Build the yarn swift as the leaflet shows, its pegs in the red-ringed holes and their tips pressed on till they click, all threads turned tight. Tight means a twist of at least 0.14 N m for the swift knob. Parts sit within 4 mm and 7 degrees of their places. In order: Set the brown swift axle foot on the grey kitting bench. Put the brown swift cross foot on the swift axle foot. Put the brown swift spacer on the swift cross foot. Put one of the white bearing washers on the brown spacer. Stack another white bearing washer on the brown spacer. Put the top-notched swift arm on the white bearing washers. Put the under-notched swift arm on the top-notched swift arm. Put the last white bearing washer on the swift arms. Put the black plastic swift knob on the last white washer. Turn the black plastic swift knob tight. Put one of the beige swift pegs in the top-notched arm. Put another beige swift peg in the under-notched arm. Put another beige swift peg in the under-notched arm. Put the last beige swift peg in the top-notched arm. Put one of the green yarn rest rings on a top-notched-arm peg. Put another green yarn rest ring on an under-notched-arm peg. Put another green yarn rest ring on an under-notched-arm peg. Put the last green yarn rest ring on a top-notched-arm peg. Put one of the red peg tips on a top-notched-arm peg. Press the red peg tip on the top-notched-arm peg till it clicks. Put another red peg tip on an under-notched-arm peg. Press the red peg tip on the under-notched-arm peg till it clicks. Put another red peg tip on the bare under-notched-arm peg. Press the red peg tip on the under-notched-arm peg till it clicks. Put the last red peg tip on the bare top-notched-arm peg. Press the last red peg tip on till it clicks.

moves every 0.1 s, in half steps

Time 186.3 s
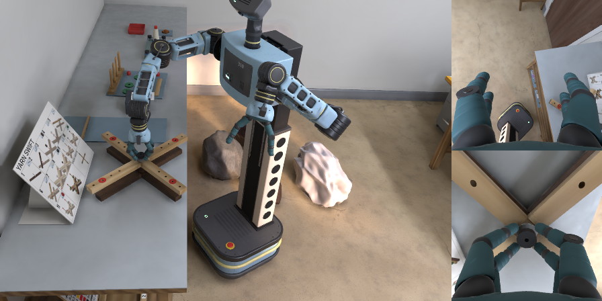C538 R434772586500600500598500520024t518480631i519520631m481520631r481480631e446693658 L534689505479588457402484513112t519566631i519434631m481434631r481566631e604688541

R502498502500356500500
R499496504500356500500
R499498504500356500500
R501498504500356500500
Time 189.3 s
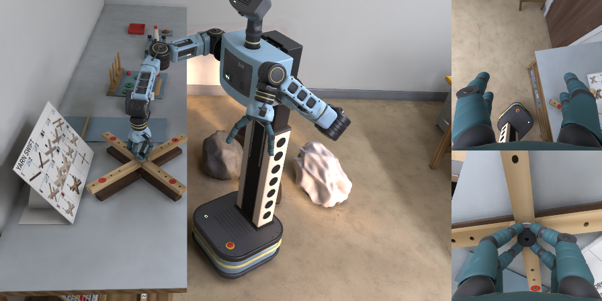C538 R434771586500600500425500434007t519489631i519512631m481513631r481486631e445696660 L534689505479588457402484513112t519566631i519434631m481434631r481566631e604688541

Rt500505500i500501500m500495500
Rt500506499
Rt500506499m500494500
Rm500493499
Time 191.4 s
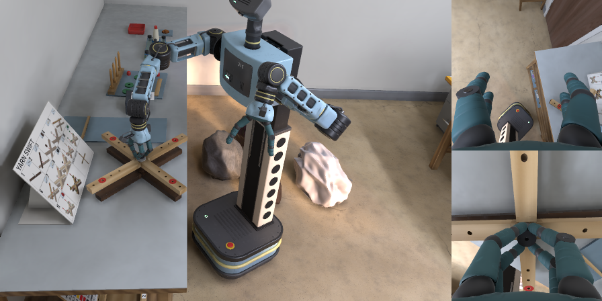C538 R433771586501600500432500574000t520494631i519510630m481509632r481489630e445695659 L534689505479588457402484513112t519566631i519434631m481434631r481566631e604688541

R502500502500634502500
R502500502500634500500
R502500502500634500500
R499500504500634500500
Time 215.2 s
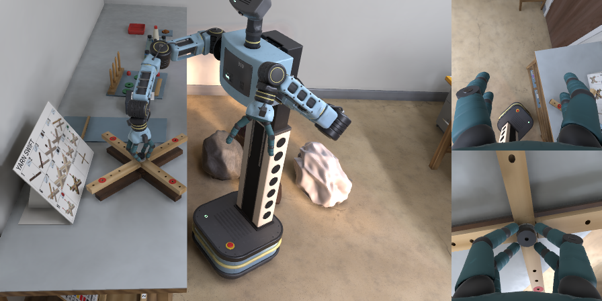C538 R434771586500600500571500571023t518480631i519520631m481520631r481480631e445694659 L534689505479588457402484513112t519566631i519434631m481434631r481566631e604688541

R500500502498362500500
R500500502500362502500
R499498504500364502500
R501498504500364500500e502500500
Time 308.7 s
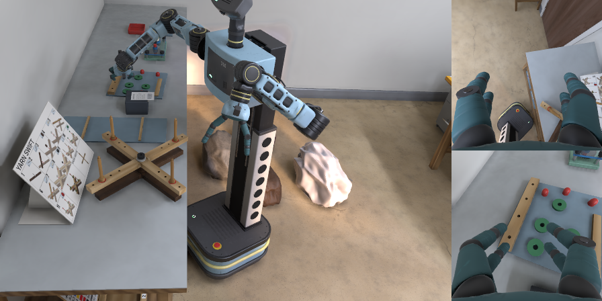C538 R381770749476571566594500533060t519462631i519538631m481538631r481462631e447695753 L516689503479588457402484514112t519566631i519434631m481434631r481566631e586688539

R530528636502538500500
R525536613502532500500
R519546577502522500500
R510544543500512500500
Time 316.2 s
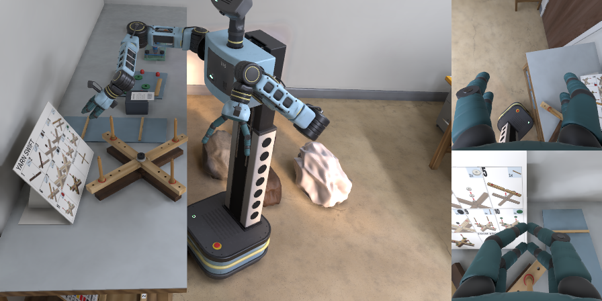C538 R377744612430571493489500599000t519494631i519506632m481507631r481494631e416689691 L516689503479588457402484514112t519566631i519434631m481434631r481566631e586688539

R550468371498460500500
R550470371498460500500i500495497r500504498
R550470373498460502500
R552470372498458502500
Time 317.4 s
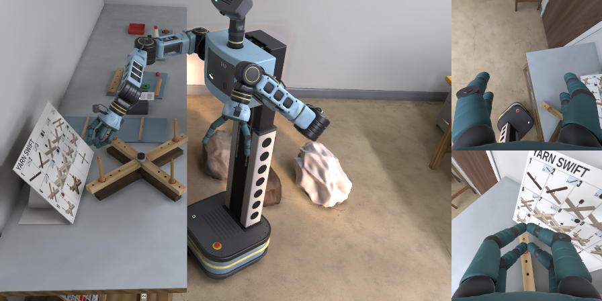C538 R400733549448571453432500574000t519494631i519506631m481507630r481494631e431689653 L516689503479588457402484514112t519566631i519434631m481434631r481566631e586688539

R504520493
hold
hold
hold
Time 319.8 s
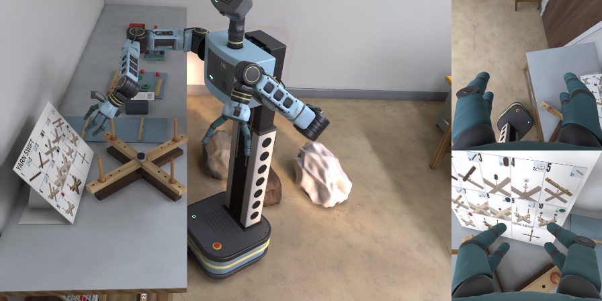C538 R383744595432570479471501596061t519461631i519539631m481538631r481462631e418689682 L516689503479588457402484514112t519566631i519434631m481434631r481566631e586688539

R450524639502542498500
R452524639502542498500m500499500
R454524640502542500500
R458524640502542500500t500501500
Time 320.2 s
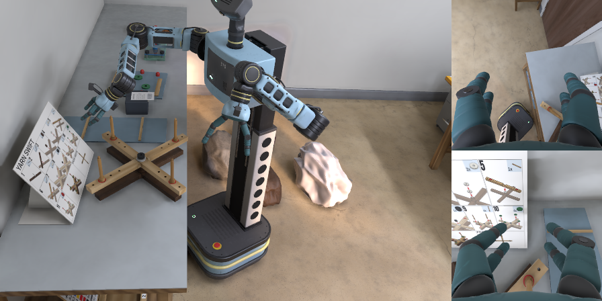C538 R376747615430571493491501600060t519462631i519538631m481538631r481462631e416691695 L516689503479588457402484514112t519566631i519434631m481434631r481566631e586688539

R462524641502542500500
R468524642500542500500e506504573
R473524646500542500500
R479524645500542500500
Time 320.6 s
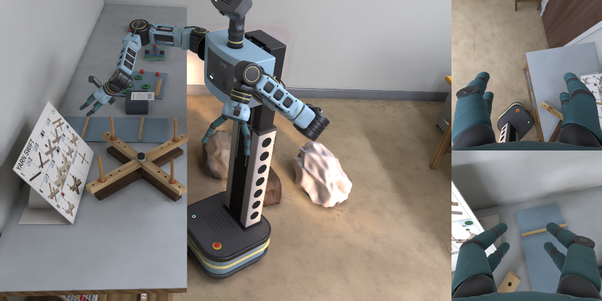C538 R369752641430571512517501599059t519462631i519538631m481538631r481462631e417692708 L516689503479588457402484514112t519566631i519434631m481434631r481566631e586688539

R483524646502542500500
R490524645502544500500
R496524646502544498500
R500524645500542498500
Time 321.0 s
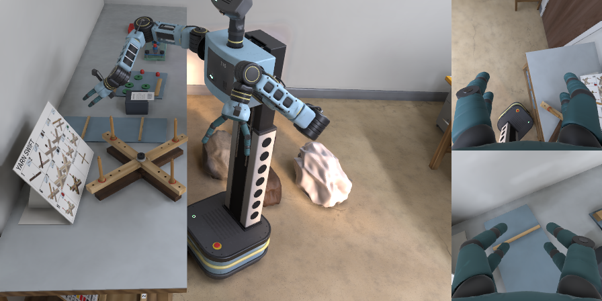C538 R367756665435571528540500591059t519462631i519538631m481538631r481462631e421694721 L516689503479588457402484514112t519566631i519434631m481434631r481566631e586688539

R506524644500542500500
R512524643500542500500
R516524644502542500500
R521522643502542500500
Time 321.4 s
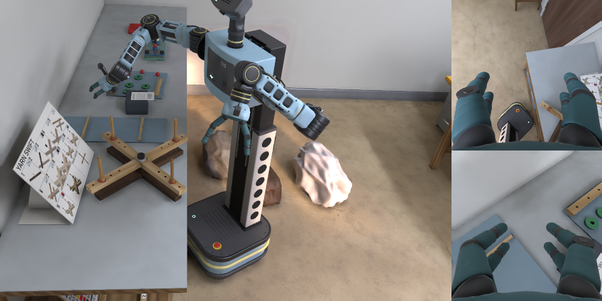C538 R369760689444571543561500579059t519462631i519538631m481538631r481462631e427695733 L516689503479588457402484514112t519566631i519434631m481434631r481566631e586688539

R525522642502540500500
R527522640500540500500
R529522640500540500500
R531522641500540500500
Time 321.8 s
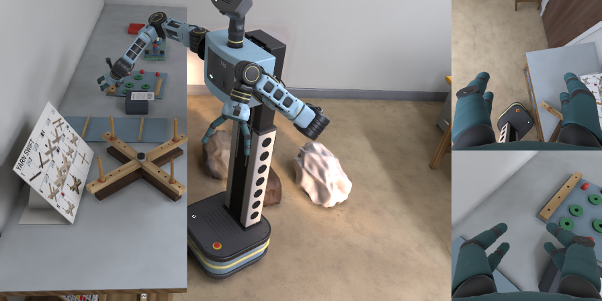C538 R373764713455571554577500563059t519462631i519538631m481538631r481462631e435695743 L516689503479588457402484514112t519566631i519434631m481434631r481566631e586688539

R531522641502540500500
R531522643502540500500
R531522643502540500500
R531522641500540500500
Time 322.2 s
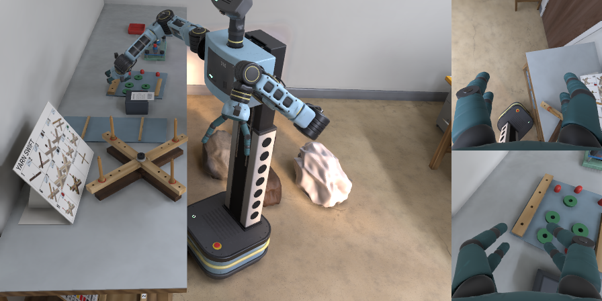C538 R378768737469571563590500544059t519462631i519538631m481538631r481462631e443695751 L516689503479588457402484514112t519566631i519434631m481434631r481566631e586688539

R531522641500540500500e542500527
R530526636500540500500e535504519
R530532628500536500500
R522542596500528500500
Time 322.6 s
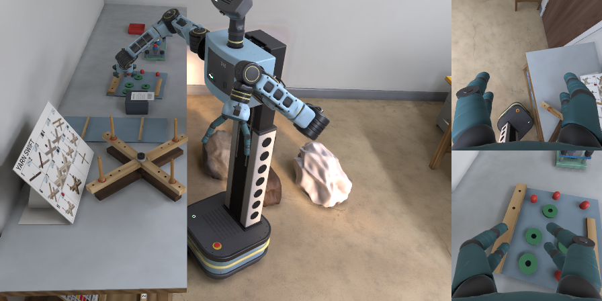C538 R383773760484571569597500523059t519462631i519538631m481538631r481462631e450695755 L516689503479588457402484514112t519566631i519434631m481434631r481566631e586688539

R515548560
R507538528502508500500
hold
hold
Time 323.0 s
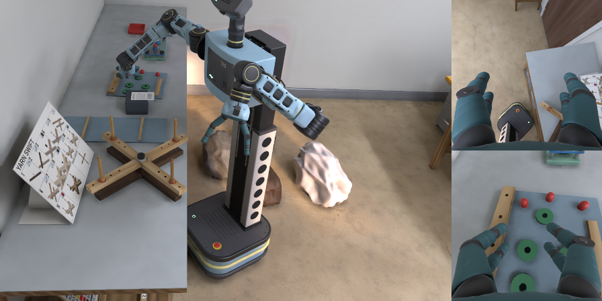C538 R385779767489570570599500515059t519462631i519538631m481538631r481462631e448695754 L515689503479588457402484514112t519566631i519434631m481434631r481566631e586688539

hold
hold
hold
hold
R503500496
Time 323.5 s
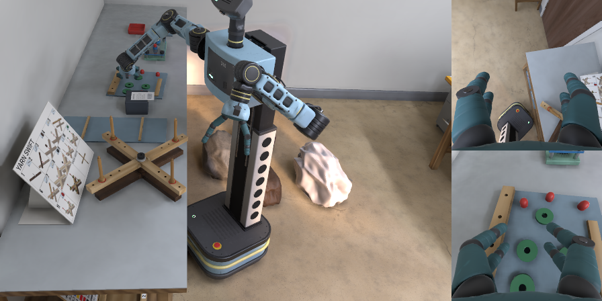C538 R385779768489570570599500515059t519462631i519538631m481538631r481462631e448695754 L516689503479588457402484514112t519566631i519434631m481434631r481566631e586688539

hold
hold
hold
R504520501498500500500
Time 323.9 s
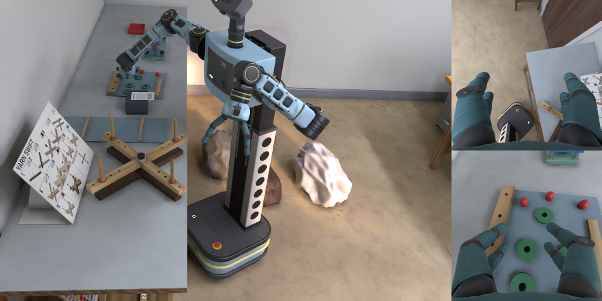C538 R385780767489570570599500515059t519462631i519538631m481538631r481462631e448695754 L516689503479588457402484514112t519566631i519434631m481434631r481566631e586688539

R504540501
R502550500
R500546498
R502536500
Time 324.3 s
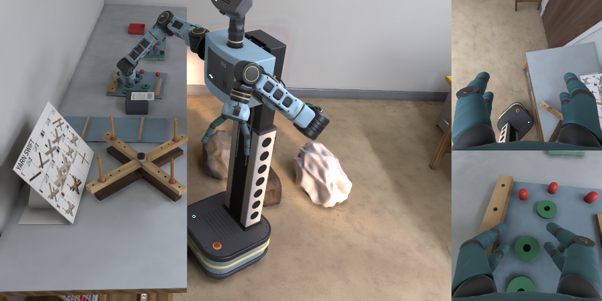C538 R385787767490571570599500515059t519462631i519538631m481538631r481462631e444696751 L515689503479588457402484514112t519566631i519434631m481434631r481566631e586688539

R504528501
R504518501
hold
Rr500501500
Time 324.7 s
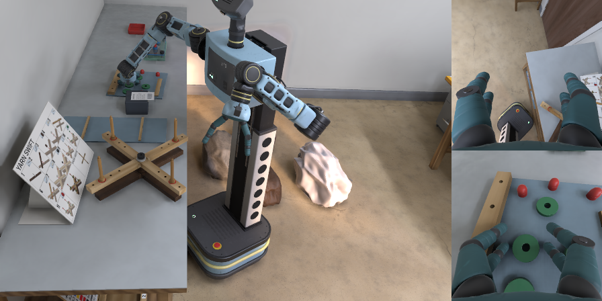C538 R386789767489571570599500515059t519462631i519538631m481536631r481461631e442697749 L516689503479588457402484514112t519566631i519434631m481434631r481566631e586688539

Rm500501500
Rr500502500
Rm500502500r500503500
Rt500505500i500495500m500495500r500505500
hold
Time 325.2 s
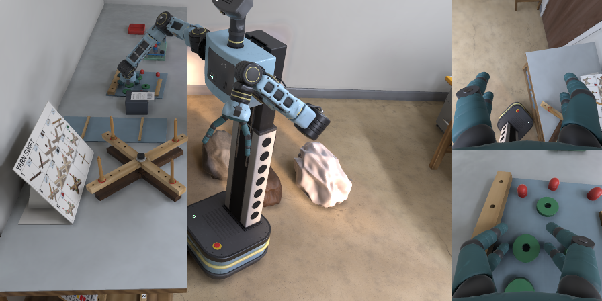C538 R386789767489571570599500515056t519465631i519537632m481537631r481461631e442697749 L516689503479588457402484514112t519566631i519434631m481434631r481566631e586688539

Rt500505500
Rt500505500i500495499
Rt500505500i500495500m500495500
Rt500505500i500495500m500499500r500501500
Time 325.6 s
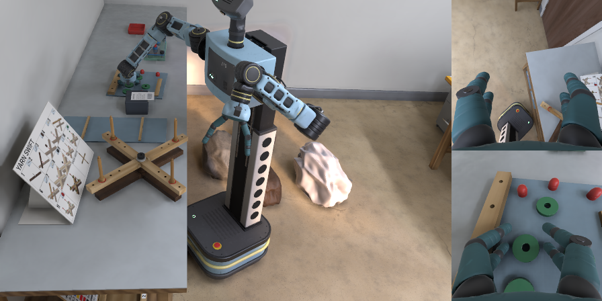C538 R386789767489571570599500515044t519471631i519531631m481536631r481461631e442697749 L516689503479588457402484514112t519566631i519434631m481434631r481566631e586688539

Rt500505500i500495500
Rt500505500i500495500
Rt500505500i500495500
Rt500505500i500495500r500501500
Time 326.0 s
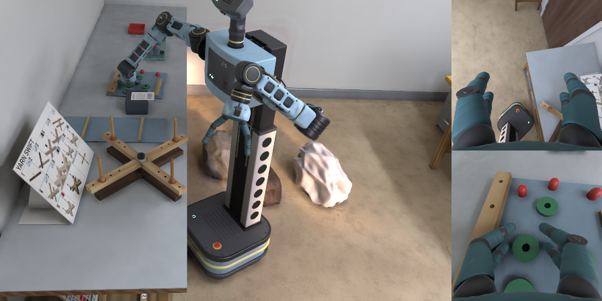C538 R386789767489571570599500515033t519476631i519526631m481536631r481461631e442697749 L516689503479588457402484514112t519566631i519434631m481434631r481566631e586688539

Rt500505500i500495500
Rt500505500i500495500
Rt500505500i500495500
Rt500505500i500495500
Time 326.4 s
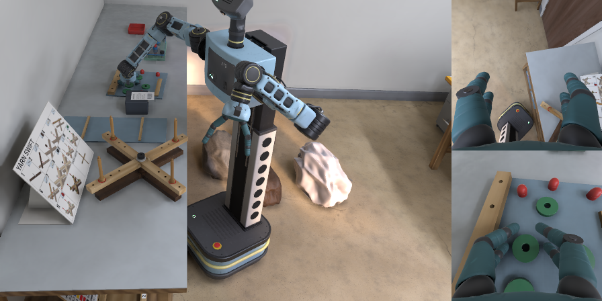C538 R386789767489571570599500515022t519482631i519520631m481536631r481461631e442697749 L516689503479588457402484514112t519566631i519434631m481434631r481566631e586688539

Rt500505500i500495500
Rt500505500i500495500
Rt500505500i500495500
Rt500505500i500495500
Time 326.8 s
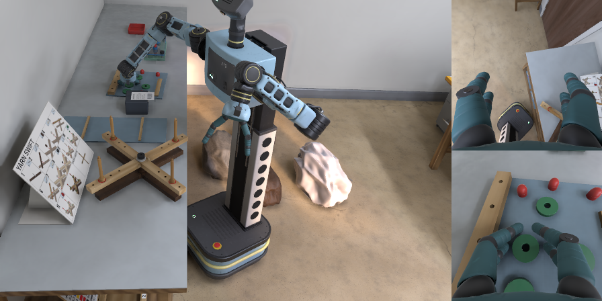C538 R386789767489571570599500515010t519488631i519515631m481536631r481461631e442697749 L516689503479588457402484514112t519566631i519434631m481434631r481566631e586688539

Rt500505500i500495500
Rt500505500i500495500
Rt500505500i500495500
Rt500504500i500495500
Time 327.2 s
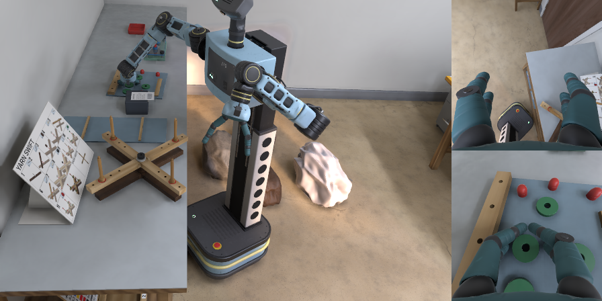C538 R386789767489571570599500515000t519494631i519509631m481536631r481461631e442697749 L516689503479588457402484514112t519566631i519434631m481434631r481566631e586688539

Ri500495500
Rt500502499i500497499m500497500r500503500
Rt500506497i500491495m500489499r500511499
Rt500504498i500494497m500493500r500507500
hold
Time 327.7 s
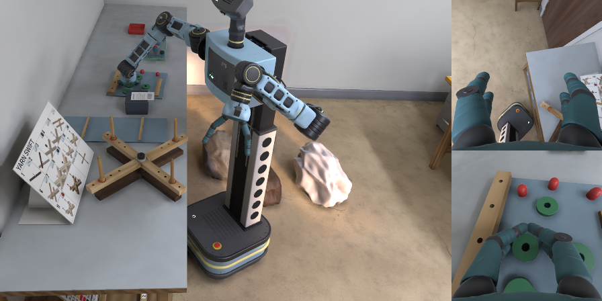C538 R386789767490571570599500515000t519495631i519508631m481534631r481464631e442697749 L516689503479588457402484514112t519566631i519434631m481434631r481566631e586688539

Ri500495498
hold
hold
Rt500503499i500495498
hold
Ri500496498
hold
hold
Rt500502499
hold
hold
hold
hold
hold
hold
hold
Ri500496498
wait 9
Rt500501499
R498506502
hold
Rt500502499
Rr500504500
hold
hold
hold
R500504502
hold
hold
hold
hold
hold
hold
hold
R500502502
hold
R500500502
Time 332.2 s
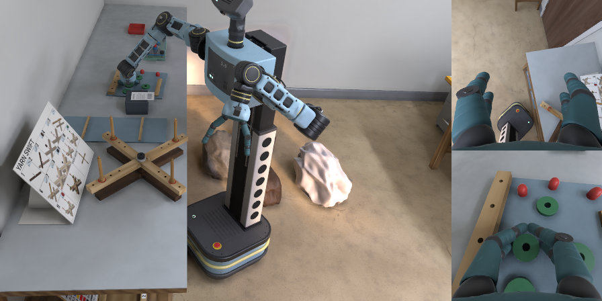C538 R386789767490571570599500515000t519495631i519508631m481533631r481465631e442697750 L516689503479588457402484514112t519566631i519434631m481434631r481566631e586688539

hold
hold
hold
R502500500
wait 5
R500498500
hold
hold
Rr500501500
hold
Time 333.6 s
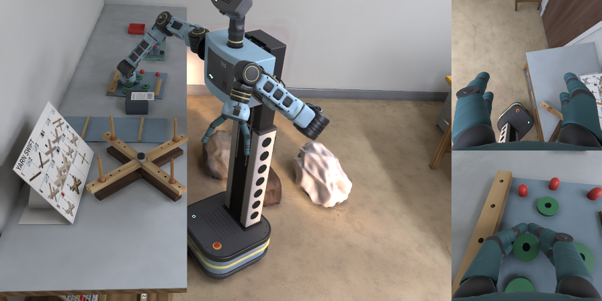C538 R386789767489571570599500515000t519495631i519508631m481530631r481468631e442697750 L516689503479588457402484514112t519566631i519434631m481434631r481566631e586688539

hold
R502502502t500499500i500499500m500496500r500504500
R502506502m500495500r500505500
Rm500499500r500501500
Rt500501499i500498498m500495499r500505499
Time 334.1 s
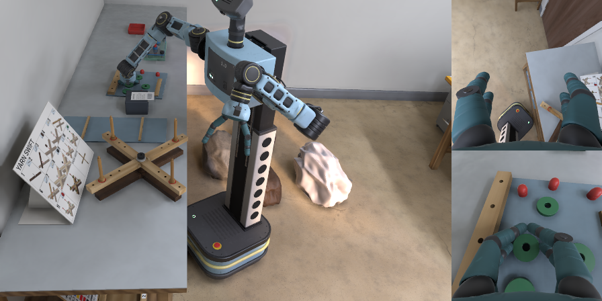C538 R386789767489571570599500515000t519493631i519508631m481529631r481468631e442697749 L516689503479588457402484514112t519566631i519434631m481434631r481566631e586688539

Rt500504498i500494497m500492499r500509499
hold
Rt500501499i500498499m500496499r500505499
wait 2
R502498500t500501500r500504500
R502488500
R502478500
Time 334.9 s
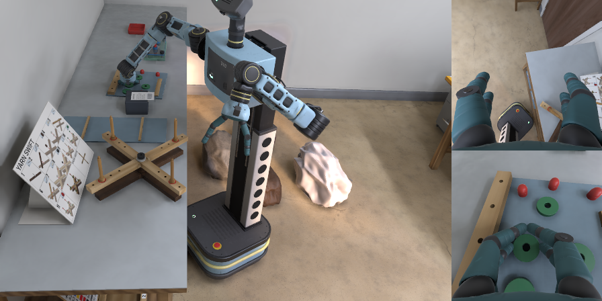C538 R386789767489571570599500515000t519494630i519507630m481529630r481469631e442697750 L516689503479588457402484514112t519566631i519434631m481434631r481566631e586688539

R502468500
R502474500t500502499
R502484500
Ri500497499
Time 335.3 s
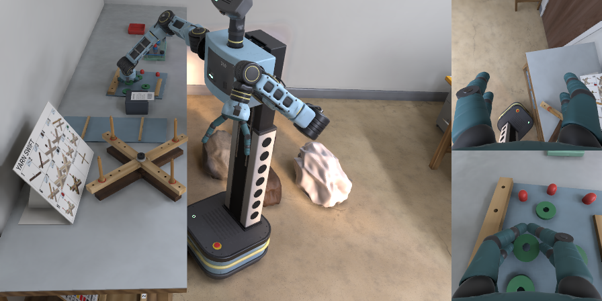C538 R386785767489571570599500515000t519494630i519508630m481529630r481469631e445696752 L516689503479588457402484514112t519566631i519434631m481434631r481566631e586688539

hold
hold
Rt500502500
hold
hold
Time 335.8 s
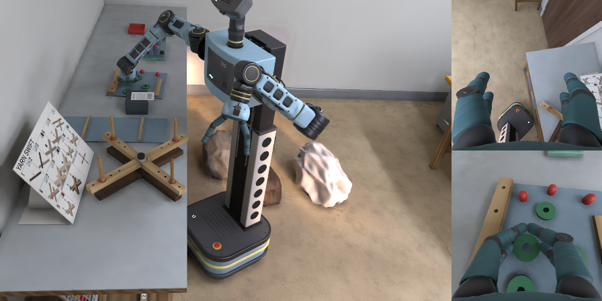C538 R386785767489571570599500515000t519494631i519508630m481529630r481469631e445696752 L516689503479588457402484514112t519566631i519434631m481434631r481566631e586688539

Rt500503499
hold
hold
Rt500502499i500496499
hold
hold
hold
hold
Ri500497498
hold
hold
Ri500497499
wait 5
Ri500496499
hold
hold
hold
hold
R502488500i500497498
R502474500
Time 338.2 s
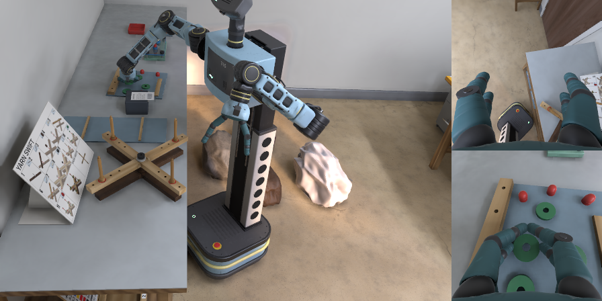C538 R386784767489571570599500515000t519495630i519508630m481529630r481469631e445696752 L515689503479588457402484514112t519566631i519434631m481434631r481566631e586688539

R502454500
R502434500i500497499
R503410496
R504392491500498500500
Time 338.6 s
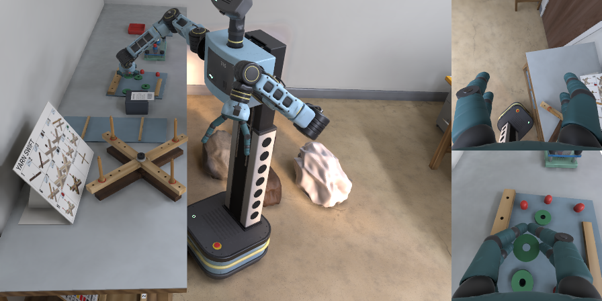C538 R386773766489571569599500515000t519495630i519508630m481529630r481469631e450694755 L516689503479588457402484514112t519566631i519434631m481434631r481566631e586688539

R505380474502492500500
R507376454502486500500
R508386428502480500500i500496499
R510402406502474500500
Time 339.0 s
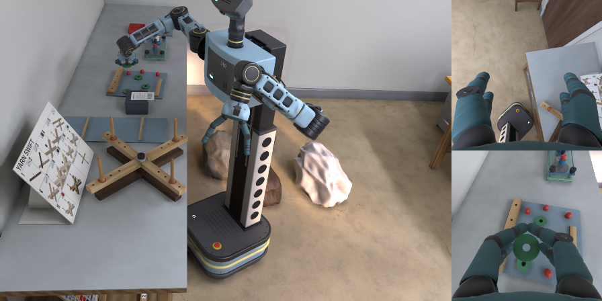C538 R386753758483571568597500524000t519495630i519508631m481529630r481469631e457692759 L516689503479588456402484514112t519566631i519434631m481434631r481566631e586688539

R512428386500468500500e498502500
R513450374500464500500e484504491
R515468364500460498500e469504484
R513480360500460498500i500497498e455502479
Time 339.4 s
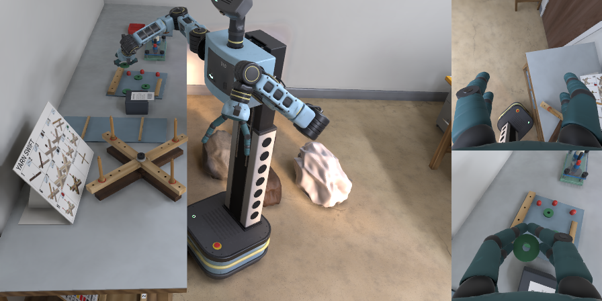C538 R388745737469571564590500543000t519495630i519508631m481529630r481469631e456692758 L516689503479588457402484514112t519566631i519434631m481434631r481566631e586688539

R516486358500458498500e447504471
R516488358500458500500
R516488358500458500500
R516490358500460500500i500497499
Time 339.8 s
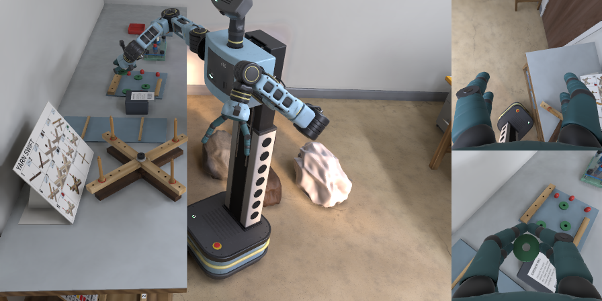C538 R389743716457570556579500561000t519495630i519508630m481529630r481469631e447693753 L516689503479588457402484514112t519566631i519434631m481434631r481566631e586688539

R514490358498460500500
R514490358498458498500
R516488358498458498500
R516488358498458500500i500496499e429498417
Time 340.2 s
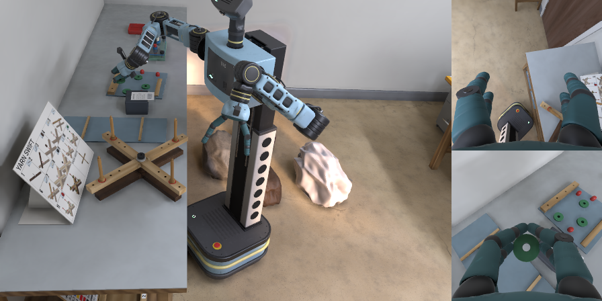C538 R391741689444571543561499580000t519495630i519508630m481529630r481469631e434694743 L516689503479588457402484514112t519566631i519434631m481434631r481566631e586688539

R515488360500458500500e434494411
R513488360500458500500e439490408
R513488360500458500500
R513488360498458500500
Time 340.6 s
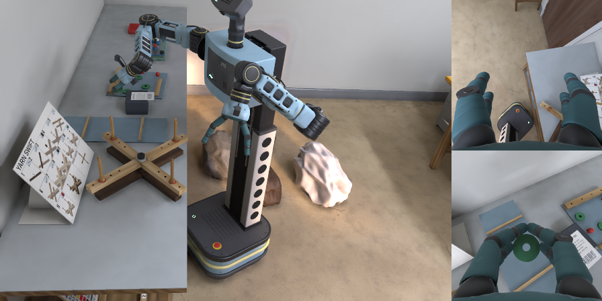C538 R393739665435571529540499592000t519495630i519508631m481529630r481469631e424693727 L516689503479588457402484514112t519566631i519434631m481434631r481566631e586688539

R513488362498458500500
R513488362498458500500
R513488362498458500500
R513488362498458500500
